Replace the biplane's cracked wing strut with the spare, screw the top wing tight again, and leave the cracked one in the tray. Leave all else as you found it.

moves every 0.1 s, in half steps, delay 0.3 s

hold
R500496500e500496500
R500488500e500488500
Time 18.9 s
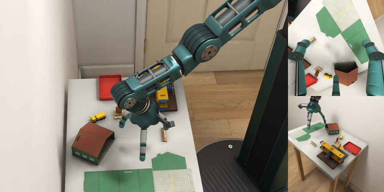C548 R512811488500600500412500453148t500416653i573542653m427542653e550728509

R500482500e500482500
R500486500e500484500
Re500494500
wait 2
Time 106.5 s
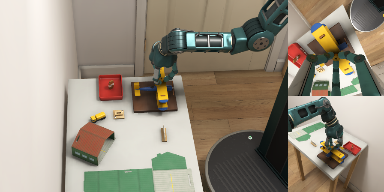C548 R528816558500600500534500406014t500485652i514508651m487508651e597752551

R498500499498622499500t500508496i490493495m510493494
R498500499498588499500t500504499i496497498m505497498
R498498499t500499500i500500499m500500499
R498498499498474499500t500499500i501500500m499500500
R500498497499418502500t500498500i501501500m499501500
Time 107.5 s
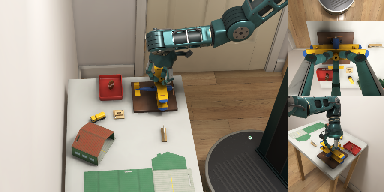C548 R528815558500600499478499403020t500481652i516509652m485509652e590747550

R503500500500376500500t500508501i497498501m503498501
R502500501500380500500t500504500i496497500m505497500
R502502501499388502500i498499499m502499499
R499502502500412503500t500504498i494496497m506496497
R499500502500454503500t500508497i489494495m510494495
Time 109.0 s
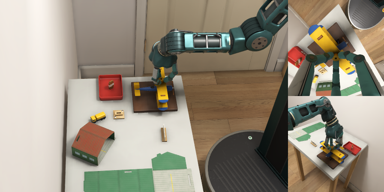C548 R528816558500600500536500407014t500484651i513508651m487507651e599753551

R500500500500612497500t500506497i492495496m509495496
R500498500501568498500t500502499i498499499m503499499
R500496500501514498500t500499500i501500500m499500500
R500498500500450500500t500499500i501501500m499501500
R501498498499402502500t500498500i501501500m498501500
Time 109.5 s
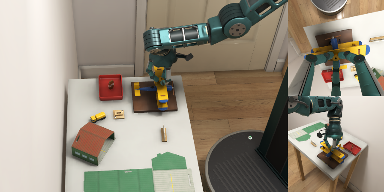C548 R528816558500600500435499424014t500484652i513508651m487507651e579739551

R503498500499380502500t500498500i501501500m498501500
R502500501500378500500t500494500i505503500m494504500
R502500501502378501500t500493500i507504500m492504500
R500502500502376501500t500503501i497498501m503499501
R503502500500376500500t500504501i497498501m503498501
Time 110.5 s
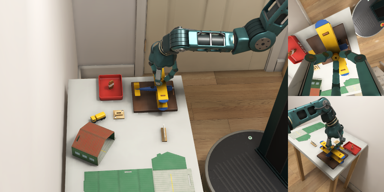C548 R528815558501600500582499442021t500481653i516509653m484509653e609757554

R500502500500526500500t500505497i491495495m508495496
R502504501500574497500t500508495i486492491m513492492
R500502500498604499500i488493493m512493493
R500502500500618500500
R498502499502622501500
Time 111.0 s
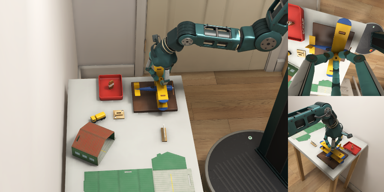C548 R528816558500600500596500473016t500484652i514508652m486508652e611758556

R498500499501624498500
R498500499500624500500t500508497
R498502499500624500500
R498500499500622500500
R500500500498622499500
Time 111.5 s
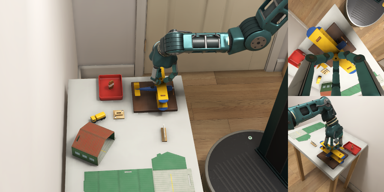C548 R528816558500600499528500404014t500484651i513508651m487508651e598752551

R500500500500596497500
R500500500500550497500
hold
R500500500500502500500t500506497i491495496m509494495
Rt500507497i490494495m510494495
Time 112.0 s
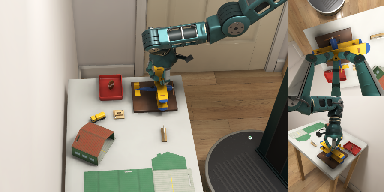C548 R528816558500600500432500427014t500484651i513508651m487508651e579738551

Rt500505497i492496496m508495496
Rt500505498
R500500500t500502499i496498498m504497498
R500498500499500502500t500501500i499500500m501500500
R500498500499474502500t500499500i501500500m499500500
R500498500499428502500t500499500i501501500m499501500
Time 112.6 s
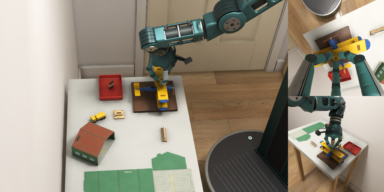C548 R528816558501600500427501432015t500484651i514508652m487508651e577736551

R500498500500392500500t500498500i502501500m498501500
R501498498502378501500t500498500i502501500m497501500
R501500498502376501500t500493500i507504500m493504500
R503502500500376500500t500493500
R502500501500378500500t500504500i497498500m502499501
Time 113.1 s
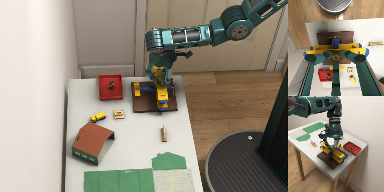C548 R528815558500600499463499407019t500482652i516509652m485509651e585744550

R502500501502378501500t500505500i497498500m503498501
R502502501502380501500t500506500i496498500
R502502501500386500500t500504500i496498500m504498500
R500500503499404502500m504498500
R499500502500444503500t500499500i499500500m501500500
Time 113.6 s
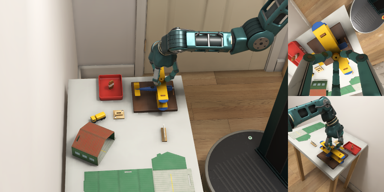C548 R528815558501600500574500432023t500481652i518510652m483510652e608757554

R500502500502492501500t500503498i496498497m504498497
R500502500500548500500t500506497i492495495m509495495
R500502500498588499500t500507497i491495495m510494495
R500502500500610500500t500507497i491495496m509495495
R500502500500620500500t500508497i490494495m510494495
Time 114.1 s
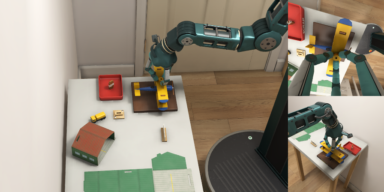C548 R528816558500600500598500478018t500483652i515509652m485509652e611758556

R500500500500624500500t500508496m511494494
R498500499501624498500
R498500499501624498500
R498500499500622500500
R498500499500622500500
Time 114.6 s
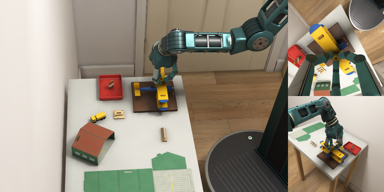C548 R528816558500600499540499408014t500484651i513508651m487508651e601754552

R500500500498618499500t500506497i492495496m508495496
R500498500498580499500t500502499i497498499m503498499
R500496500500528500500t500499500i501500500m499500500
R500498500500462500500t500499500
R498498499500410500500t500498500i501501500m498501500
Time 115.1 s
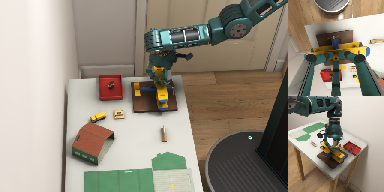C548 R528816558500600500431500427015t500484651i514508651m487508651e578737551

R501498498500382500500t500498500i502501500m498501500
R501498498500376500500t500495500i504503500m495503500
R502500501500378500500t500492500i506504500m493504500
R502500501500378500500t500500501i500500501m500500501
R502502501500376500500t500504501
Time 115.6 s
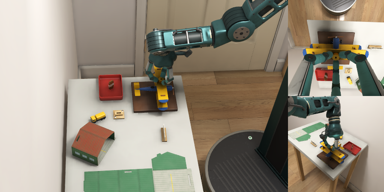C548 R528815558500600500471500404020t500481651i516509652m485509651e587745550

R502502501502378501500t500509501m503498501
R502500501500384503500t500505500i496498500m504498500
R502500501499390502500t500504500i496497500m504498500
R499500502499418502500t500503498i496497498m504497498
R499502502502460501500t500507496i492495495m508495495
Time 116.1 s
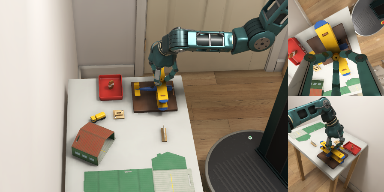C548 R528815558501600500572499431023t500481653i518510652m483510652e606756553

R500502500500516500500t500510495i488493493m512493493
R501502498500566500500
R501502498500600500500
R500502500500614500500
R500502500500622500500
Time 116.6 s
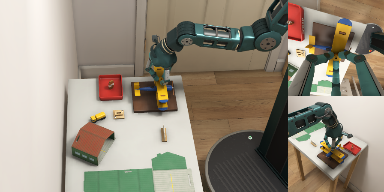C548 R528816558500600500597500475015t500485651i514508651m486508651e611758556

R500502500501624498500
R498502499501624498500
R498500499500624497500
R498500499500624497500
R498502499500624497500
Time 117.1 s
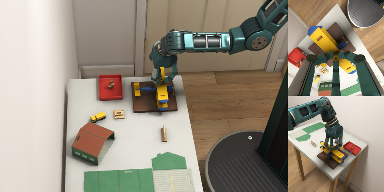C548 R528816558499600499522500402014t500485652i514508651m487508651e595751550

R500500500501606498500t500505498i493496497m506496497
R500498500500562500500t500501500i499499500m501499500
R500496500498502499500t500499500i501500500m499500500
R498498499498440499500t500499500i501501500m499501500
R500498497498396499500t500498499i501501499m498501499
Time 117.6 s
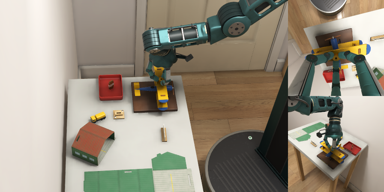C548 R528816558499600500433500425014t500485652i514508651m487508651e579738551

R501500498500378500500t500498499i502501499m497502500
R503500500500378500500t500492500i507504500m493504501
R503500500500378500500t500491500m493504501
R503500500500376500500t500503501i498499501m502499501
R502502501502376501500t500506501i495497501m503498501
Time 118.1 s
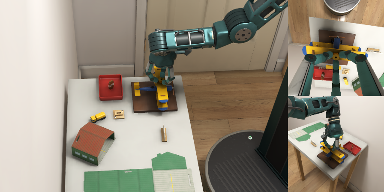C548 R528815558500600499480499402020t500481652i516509651m485509651e589746550

R502502501502380501500t500510500i492495500m504498500
R502500501500386500500i496498500m505497500
R502500501499398502500t500502499i498499499m503498499
R499502502499436502500t500506497i494497496m507496496
R499502502500482503500t500509496i489493494m511494494
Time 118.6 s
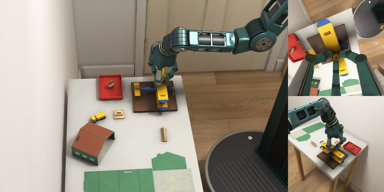C548 R528816558501600500578499437021t500482653i516509653m483510653e607757553

R500502500500538500500i490494495
R501502498500582500500t500506497i493496496m508495496
R500502500500608500500
R500502500500618500500t500507496i491495495m509495495
R500502500501622498500t500509496i490494495m510494494
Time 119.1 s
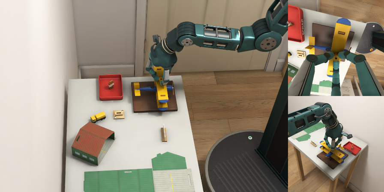C548 R528816558500600500595500470015t500484652i514508651m486508651e611758556

R498500499501624498500i489494495m511493494
R498500499501624498500
R498500499500624500500
R498500499500622500500
R498500499498622499500
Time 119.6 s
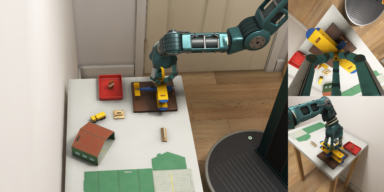C548 R528816558500600500523500403014t500485652i514508651m487508651e597752551

R500500500498588499500
R500500500498540499500
R500500500500510500500i490494495m510494495
Rt500506498i493496497m507496497
hold
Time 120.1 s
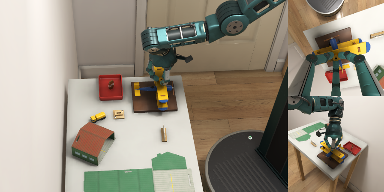C548 R528816558500600500430500429014t500484652i513508651m487508651e578737551

Rt500505498i494497497m507496497
Rt500502499i497498499m503498499
R500498500500498500500t500500499i500500499m500500499
R498498499500464500500t500499500i501500500m499500500
R498498499499418502500t500499500i501501500m499501500
R500498500499388502500t500498500i502501500m498501500
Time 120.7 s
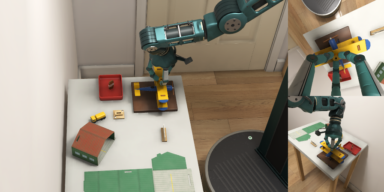C548 R528816558500600500427500432015t500484652i514508652m486508652e577736551

R503498500500378500500t500497499i503502500m496502500
R503500500503376500500t500491499i508504500m493504500
R503502500502378501500t500497501i501501501m499501501
R502502501500378500500t500503501i497498501m503498501
R502500501500378500500t500508500i496498500m503498500
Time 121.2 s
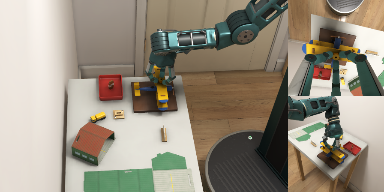C548 R528815558500600499488499401021t500481652i517510652m484509652e590748550

R502500501500380500500t500506500i495497500m504497500
R502502501499388502500t500501499i498499499m502499499
R499502502500412503500t500504498i494496497m506496497
R499500502500452503500t500508496i490494495m510494495
R499500502500504500500t500510495i487493493m512493493
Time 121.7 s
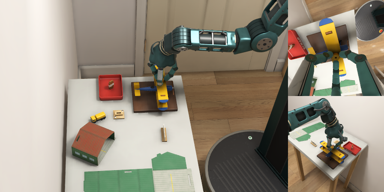C548 R528815558501600500583499444020t500482653i516509653m484509652e608757554

R500502500500558500500t500508496
R500502500500594500500
R500502500500612500500
R500502500501620498500m511494495
R498500499501624498500
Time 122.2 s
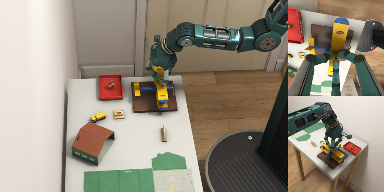C548 R528816558500600500593500464014t500484651i513508651m487508651e610758555

R498500499500624500500
R498500499500622500500
R500500500500622500500
R499502502498622499500
R499500502500612497500t500506498i492496496m508496496
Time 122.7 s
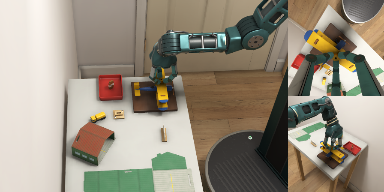C548 R528816558500600500504500400014t500484651i513508651m487508651e592748550

R500498500501570498500t500502499i498499499m502499499
R500498500500516500500t500499500i501500500m499500500
R500498500499452502500t500499500m499501500
R500498500499404502500t500498500i501501500m498501500
R501498498500380500500t500498500i501501500m498501500
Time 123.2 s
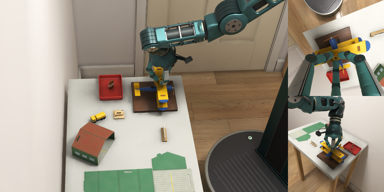C548 R528816558500600501428500431016t500483651i514508651m486508651e578737551

R501498498501376498500t500493500i506503500m494504500
R502500501500376500500t500493500i507504500m493504500
R502502501502376501500t500503501i498499501m502499501
R502502501502376501500i497498501m502499501
R503500500500380500500
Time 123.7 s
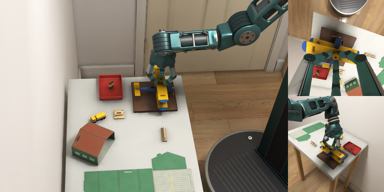C548 R528815558500600499497499400023t500479652i517510652m484509651e592748550

R502500501500384500500t500505500i495497500m504498500
R502502501499392502500t500503499i496498499m504498499
R499502502500428503500t500506497i492495496m508495496
Rt500509495i488493493m511494494
R500500500500528500500i490494494
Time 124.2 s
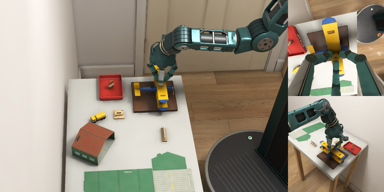C548 R528815558501600500587499451021t500482653i516509653m483510652e609757554

R500502500498574499500t500505498i493496496m507496497
R500502500500604500500
R500500500500616500500t500506497i492495496m508495496
R498500499501622498500t500508496i490494495m509494495
R498502499501624498500t500509496i489494494m511494494
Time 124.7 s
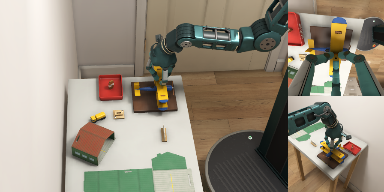C548 R528816558500600500591499458015t500484652i514508652m486508651e610758555

R498500499501624498500
R498500499500624500500
R498500499500624500500
R498500499500624500500
R500498500500596497500t500504498i494497497m505497497
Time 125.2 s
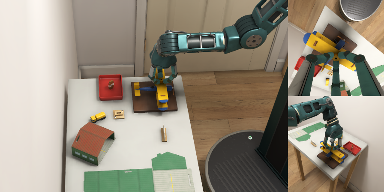C548 R528816558500600500495500400014t500484652i514508651m487508651e590747550

R500496500498550499500t500501500i500500501m501500500
R500496500498488499500t500499500i501500500m499500500
R498498499497428500500t500498500i501501500m499501500
R501498498499392502500i501501499m498501500
R501500498500378500500t500498499i502501499m497502500
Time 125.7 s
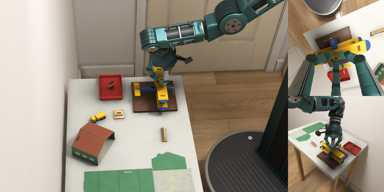C548 R528816558500600501427500431016t500484652i514508652m486508651e578737551

R503500500502376501500t500492500i507504500m493504501
R500500500500376500500m493504501
R502502501500378500500t500503501i498499501m502499501
R502502501500378500500i496498500m503498500
R504502501502380501500t500505500i496498500m504498500
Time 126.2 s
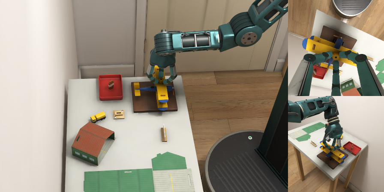C548 R528815558500600499506499400024t500479652i518510651m483510652e594750550

R502500501500386503500t500505500i496498500m504497500
R499500502500404503500i496498500m504498500
R499500502499444502500t500501500i499500500m501500500
R500502500500494500500t500504497i495497497m505497497
R500504500500548500500t500508496i490494495m510494495
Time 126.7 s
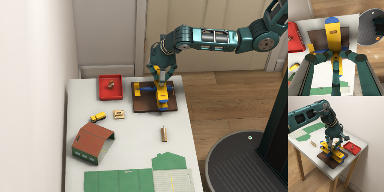C548 R528816558501600500591499458021t500481653i517510652m483510652e610758555

R501504498501588498500i491495496m509495496
R501502498500610500500i492495496m509495496
R500502500500618500500t500508496i491495495m509495495
R500502500500624500500t500509496i489494494m511494494
R500500500501624498500t500510496
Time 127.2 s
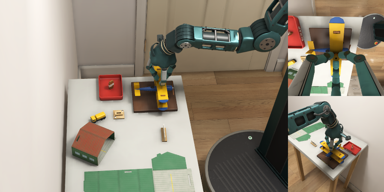C548 R528816558500600500587500451015t500484652i514508651m486508652e609758555

R498500499500624497500t500509496
R498500499500624497500i489493494
R498500499500624497500
R498500499500618497500
R500500500500580497500
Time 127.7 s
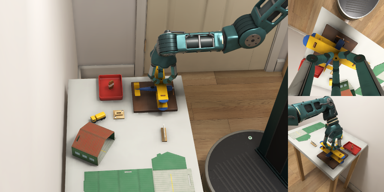C548 R528816558499600499498499400014t500485652i514508651m487508651e593749550

R500500500500534497500
hold
hold
R500498500499500502500t500508496i491494495m509495495
R498498499499492502500t500503499i497498499m503498499
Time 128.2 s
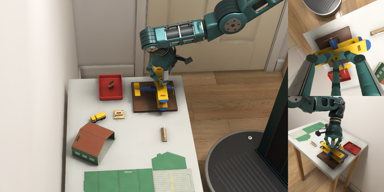C548 R528816558500600500427500432014t500485652i514508651m487508651e577736551

R498498499500452500500t500499500i501500500m499500500
R500498497500406500500t500499500
R501498498500382500500t500499500i501501500m498501500
R501498498500376500500t500499500i502501500m498501500
R500500500500376500500t500495499i505503500m495503500
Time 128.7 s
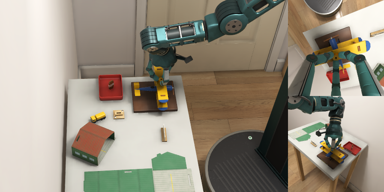C548 R528816558500600500444500417017t500483652i515509652m486508652e583742550

R502500501502378501500t500500499i499499501m501499501
R504502501502378501500t500503499i497499499m502499499
R504502501500378500500t500509498i491495497m508495497
R502502501500384500500t500502501i497498500m502499500
R500500500499390502500t500500499i499499500m501499500
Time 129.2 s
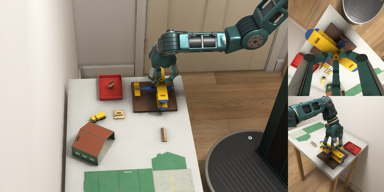C548 R528815558501600499538499407024t500479652i518510652m483510652e599753551

R499500502500422503500t500504498i494496497m506496497
R499502502t500509495i488493493m512493493
R499502502500522500500
R500502500498570499500
R500502500500602500500
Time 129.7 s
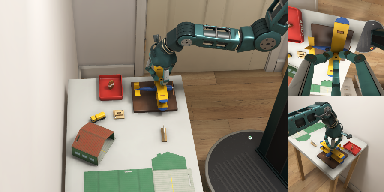C548 R528816558500600500597500477017t500483651i514508652m486508652e611758556

R500502500500616500500
R500502500501622498500
R500502500501624498500
R500502500500624500500
R500500500500624500500
